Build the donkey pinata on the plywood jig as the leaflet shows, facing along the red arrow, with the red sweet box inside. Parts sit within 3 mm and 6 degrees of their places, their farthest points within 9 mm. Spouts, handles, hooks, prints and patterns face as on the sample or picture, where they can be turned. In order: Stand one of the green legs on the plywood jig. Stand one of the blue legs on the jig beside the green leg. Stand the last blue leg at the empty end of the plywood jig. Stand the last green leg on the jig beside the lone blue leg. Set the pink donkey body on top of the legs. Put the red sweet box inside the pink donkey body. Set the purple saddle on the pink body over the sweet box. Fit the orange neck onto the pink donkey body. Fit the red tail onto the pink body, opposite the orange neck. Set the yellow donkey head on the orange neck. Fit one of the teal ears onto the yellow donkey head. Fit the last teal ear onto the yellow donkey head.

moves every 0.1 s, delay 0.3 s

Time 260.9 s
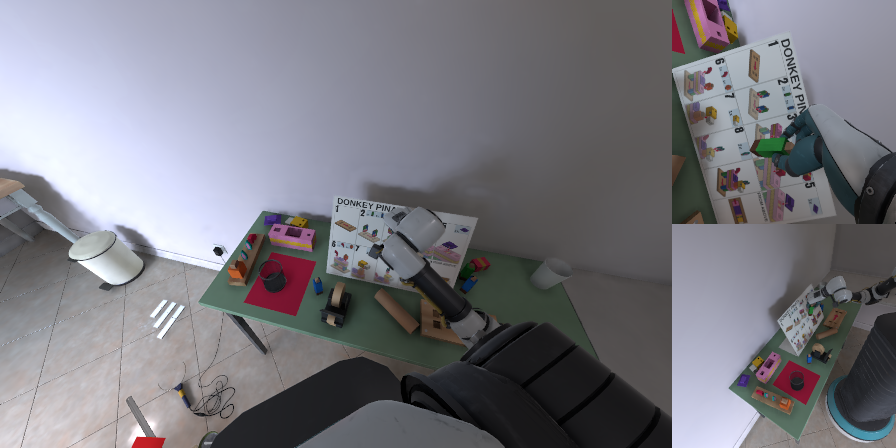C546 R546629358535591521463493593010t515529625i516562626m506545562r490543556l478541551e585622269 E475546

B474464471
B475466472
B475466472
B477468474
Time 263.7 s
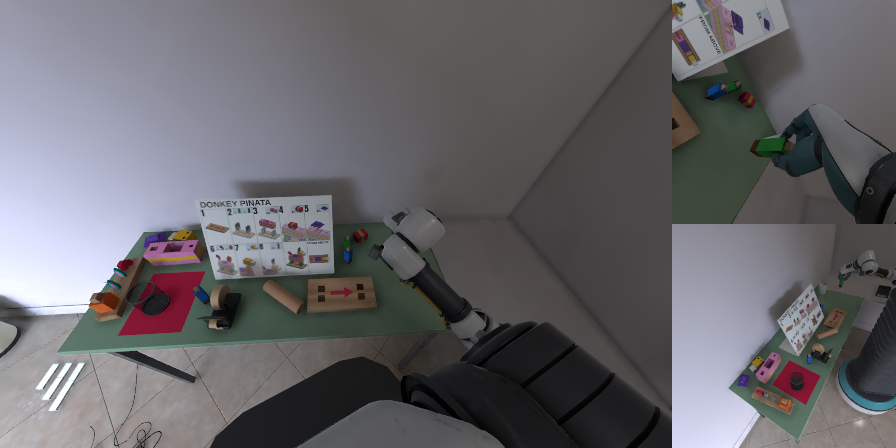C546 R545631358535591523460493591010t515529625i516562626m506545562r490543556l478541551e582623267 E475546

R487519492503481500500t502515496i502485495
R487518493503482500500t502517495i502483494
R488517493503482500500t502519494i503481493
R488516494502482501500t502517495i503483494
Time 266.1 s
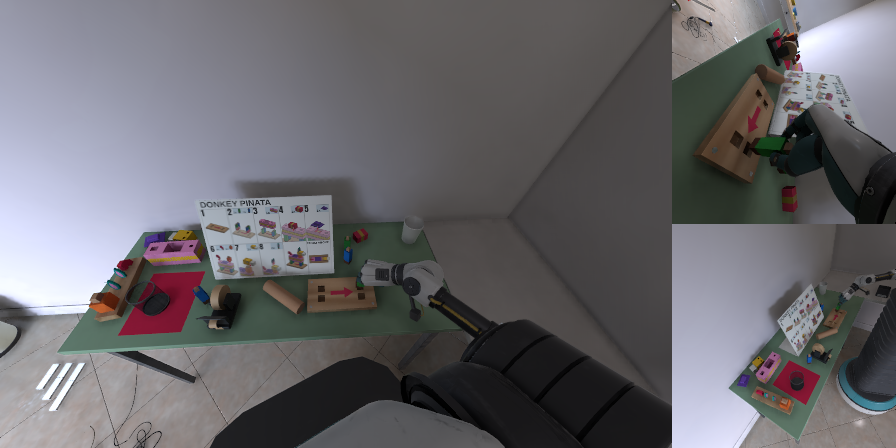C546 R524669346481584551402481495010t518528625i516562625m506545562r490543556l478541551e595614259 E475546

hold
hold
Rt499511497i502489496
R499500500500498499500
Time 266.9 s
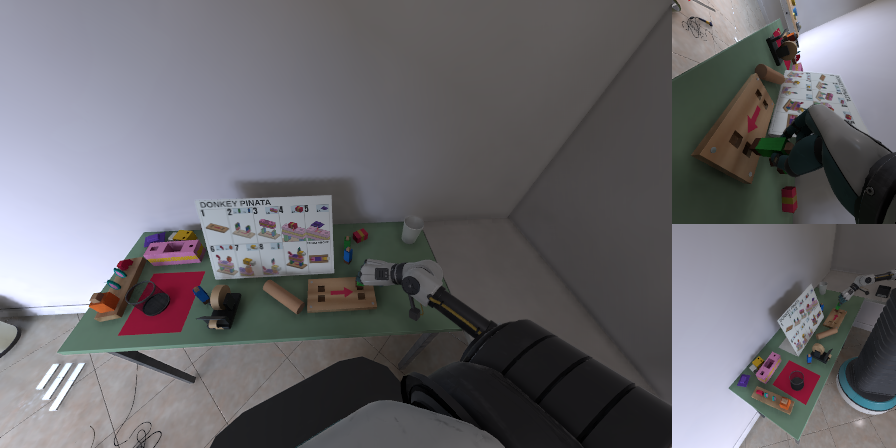C546 R523669347481584551402482493010t516528625i516562625m506545562r490543556l478541551e595614259 E475546

R499503499
R499504500
R499505500
R500503500
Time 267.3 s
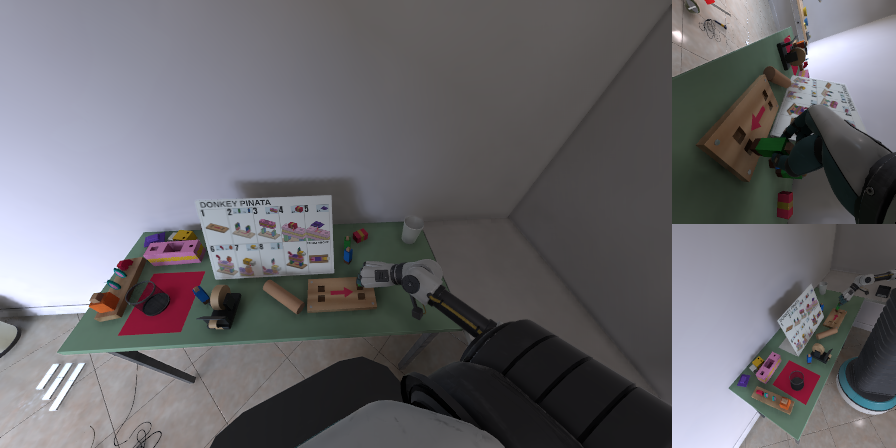C546 R524670346481583553402487486010t516528625i516562625m506545562r490543556l478541551e595614259 E475546

R501501498
R503500496
R503499496
R503499496
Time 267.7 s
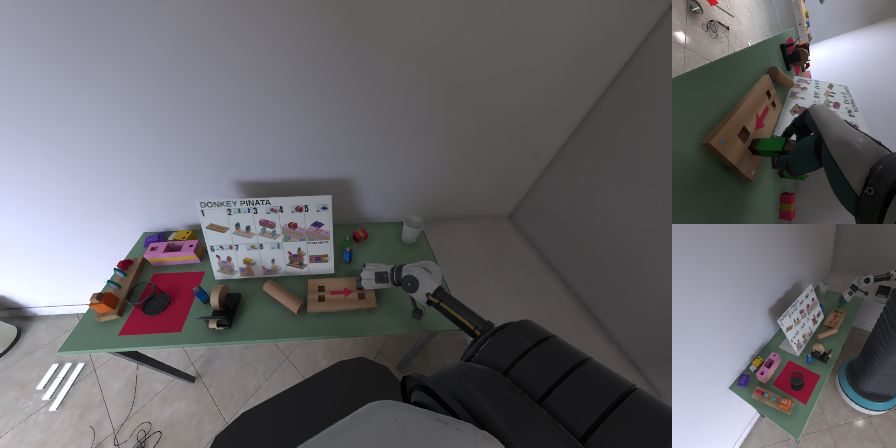C546 R524672346481583553402487485010t516528625i516562625m506545562r490543556l478541551e594615259 E475546

R500500499498500498500
R498501502497500496500
R495501504496500495500t499512497i502487497
R494501504495500494500t499511497i502489497
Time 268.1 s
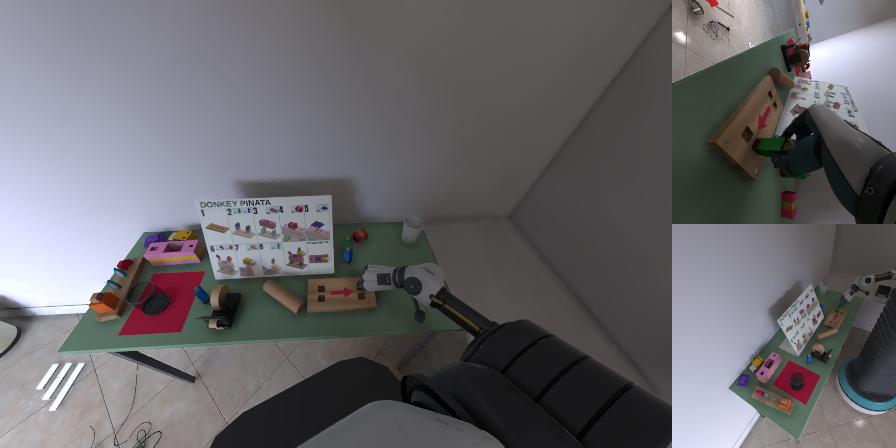C546 R526672345481583553402487485010t516528625i516562625m506545562r490543556l478541551e596613259 E475546

R494500505495501494500
R495501505495501494500t499513497i502486496
R495502505495500494500t499516496i502484495
R501500499501500500500t500518495i503482494
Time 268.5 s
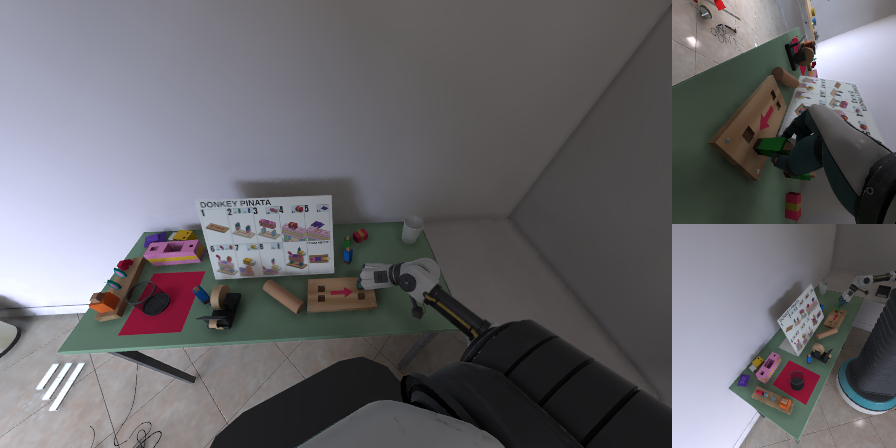C546 R524673346486586548401492486010t516529625i515562625m506545562r490543556l478541551e591617260 E475546

hold
R503501499t501517495
hold
hold
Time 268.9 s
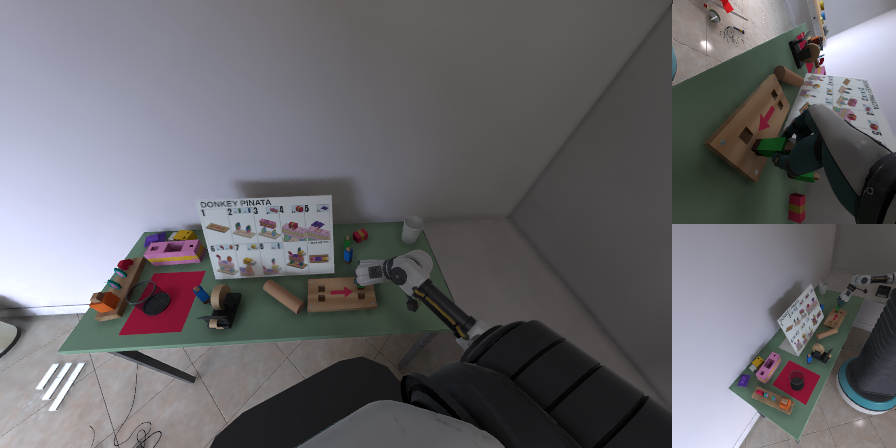C546 R524673347491589545401497486009t515529625i515563625m506545562r490543556l478541551e588620261 E475546

hold
R500498501499499499500t501520493i504478491
R500495501t501523492i504476490
R499495501500500499500
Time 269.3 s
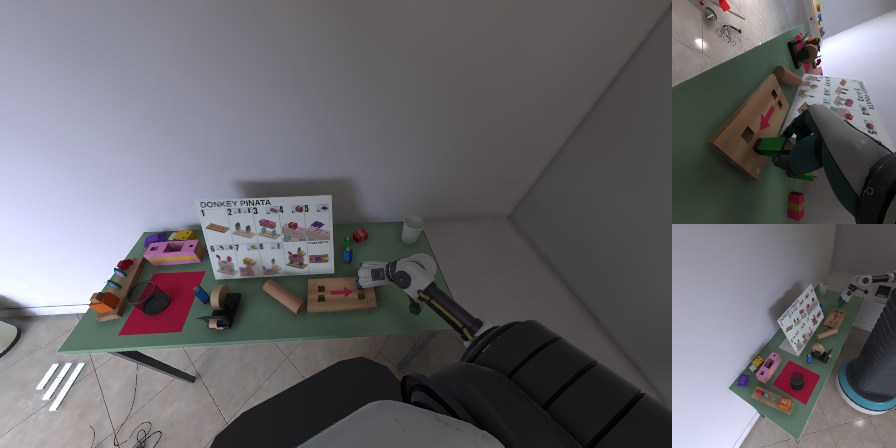C546 R524673346489588546401495487009t515529625i516563625m506545562r490543556l478541551e589619261 E475546

Ri503477491
Rt500520494i503480493
R499499499t500513496i502487496
Rt501510498i502489497
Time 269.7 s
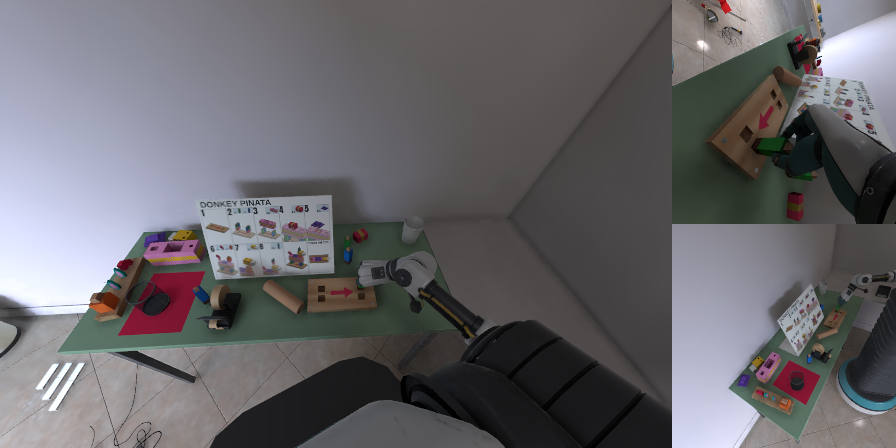C546 R524672346490588546401496486009t515529625i515562625m506545562r490543556l478541551e590619261 E475546

Rt502510497
R499498500500501502500
R499496500500504505500
R500495500500506507500
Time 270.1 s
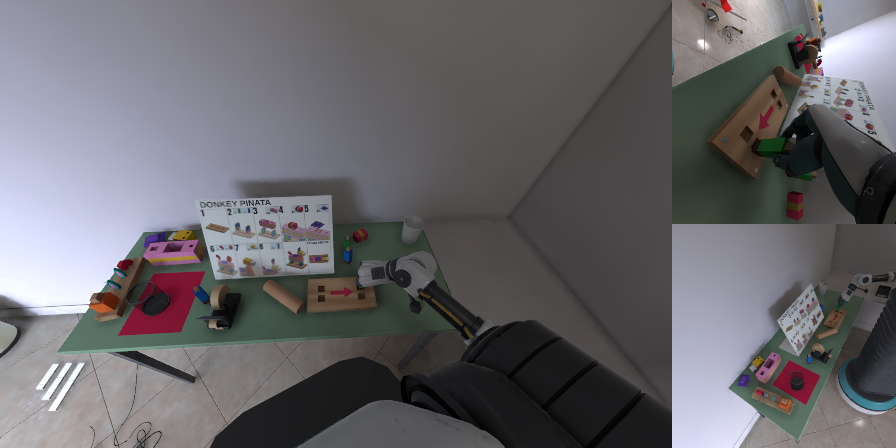C546 R524672346490588546401496486010t514529625i515562625m506545562r490543556l478541551e589619261 E475546

R500495499500506508500
R499497499501504507500
R499501500
R498504500500501501500
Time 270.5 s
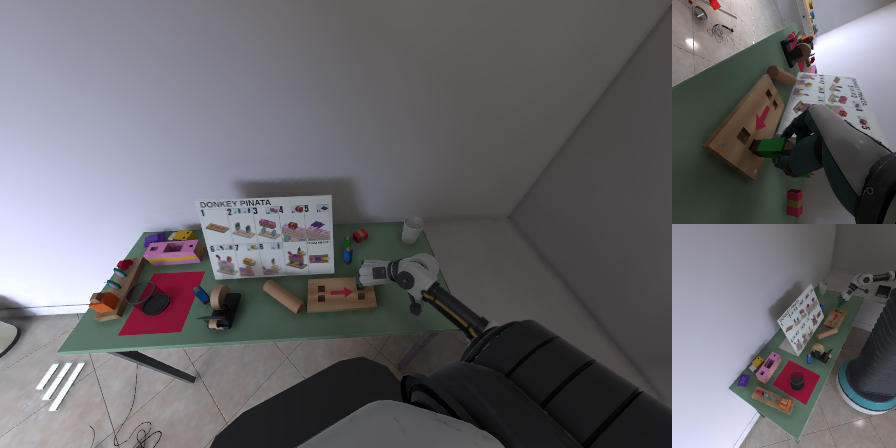C546 R524671346487588546401490491010t514529624i516562625m506545562r490543556l478541551e592616260 E475546

R498504500
R500503499
R502501498
R503500497
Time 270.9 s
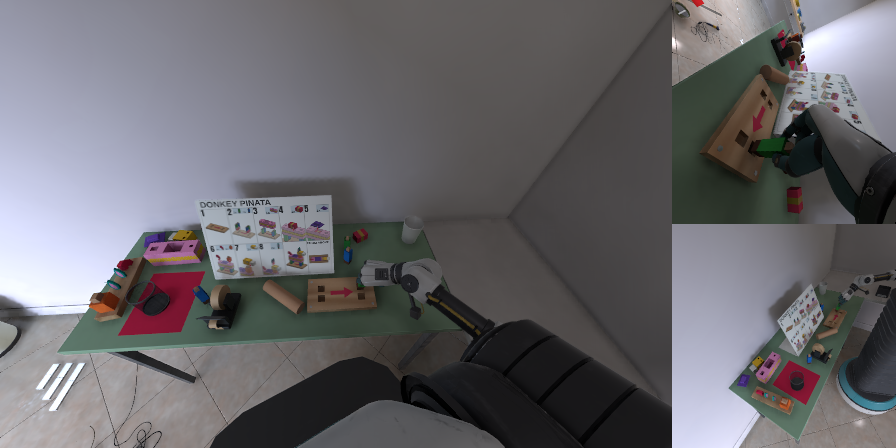C546 R524671346483586547402483495010t514529624i516562625m506545562r490543556l478541551e593615259 E475546

R503499496
R503500496
R500500499498500498500
R498501502497500496500
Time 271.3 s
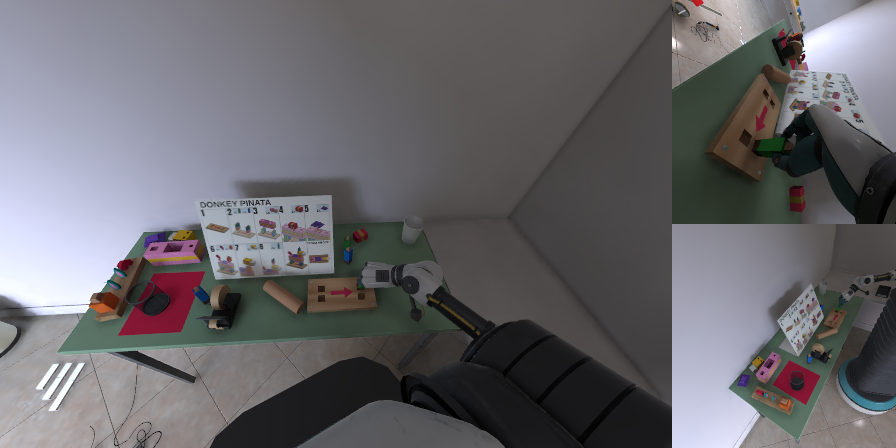C546 R525672345483587547402483495010t515528624i516562625m506545562r490543556l478541551e595614259 E475546

R496501504496500494500t501512497i502487496
R495501504495500494500t500511497i501488496
R494501505495500494500t500512497i502487496
R494501504495500494500i502489497
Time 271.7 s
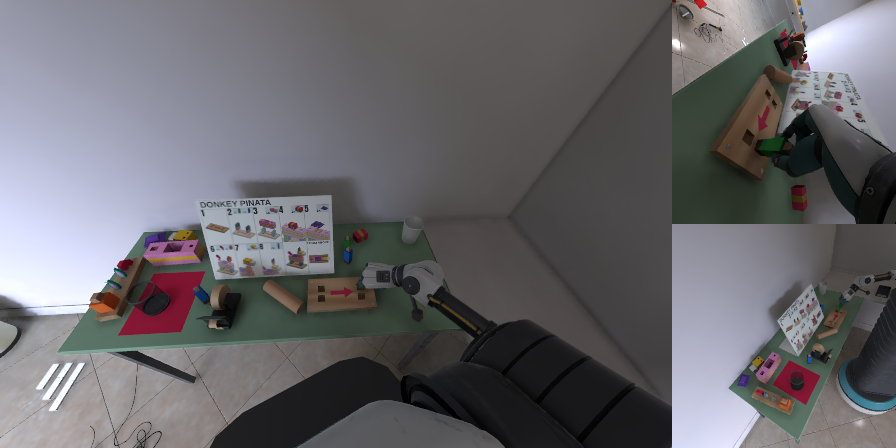C546 R525673345485588545401485495010t515528624i516562625m506545562r490543556l478541551e594615259 E475546

R494500504495500495500
R494500504496500495500
R494501504496500494500
R494501505496500495500
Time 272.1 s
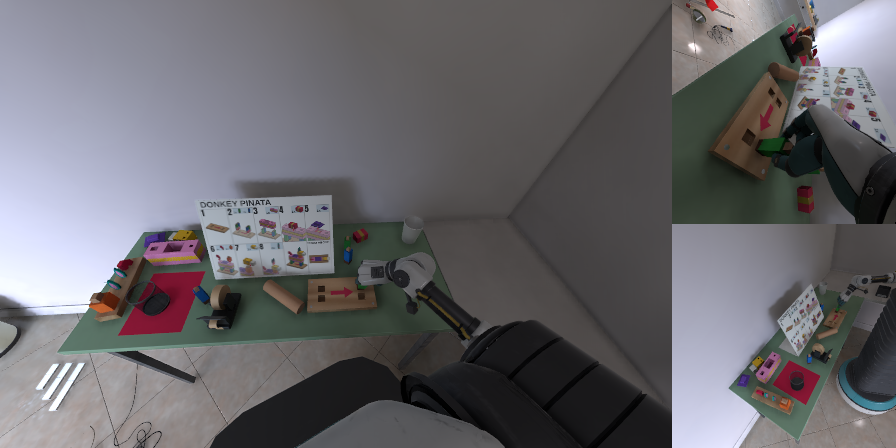C546 R524674346492592539400493496010t515528624i515562625m506545562r490543556l478541551e587621261 E475546

R495501505496500495500
R496501503
R497502501
R499501500499500499500
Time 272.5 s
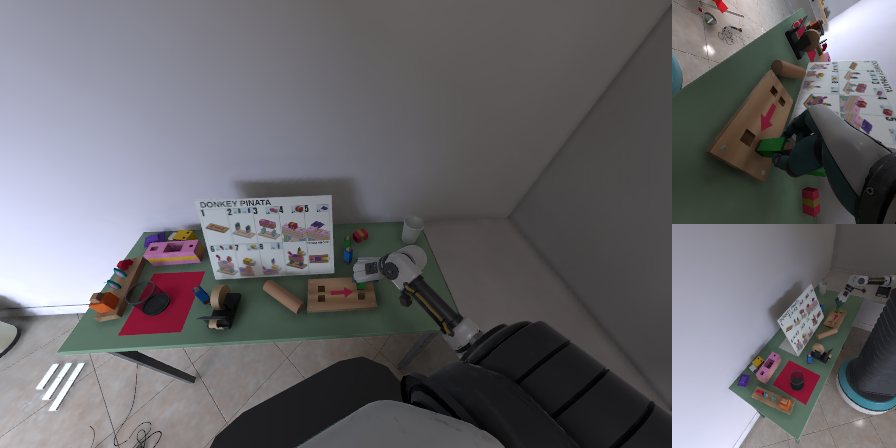C546 R522675348499594533400500496010t515529624i516563625m506545562r490543556l478541551e579626264 E475546

Rt502512497i502487496
R499501499500500500500t502514497i502485495
Rt503517496i503482494
R499499500t503520494i503480492
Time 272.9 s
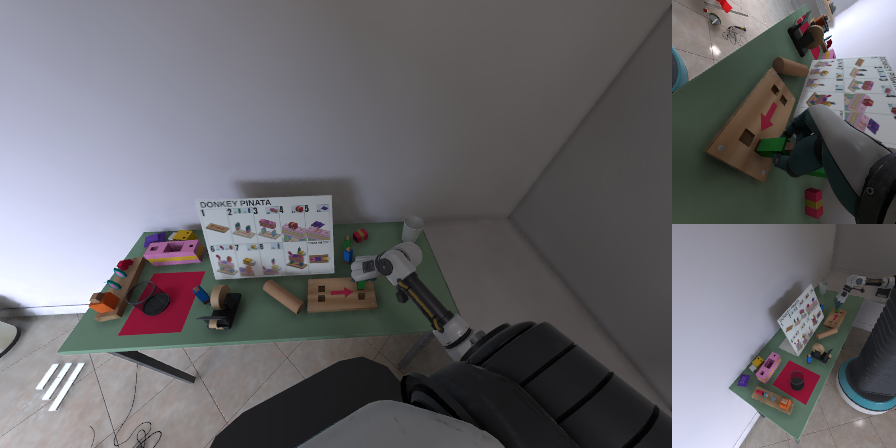C546 R521675349502595531400503496010t514529624i516563625m506545562r490543556l478541551e575627265 E475546

hold
hold
hold
hold
